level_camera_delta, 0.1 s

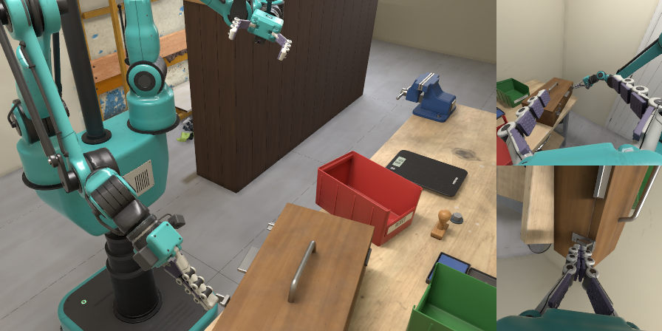R -75 659 528, 67 64 -38, 55 -77 -32, 0. L 22 348 1028, -19 7 -98, -93 -34 15, 116. Camera 1677, 0 56 83, 100 0 0

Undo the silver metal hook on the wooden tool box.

R511503514500500500501 L500500500500500500500
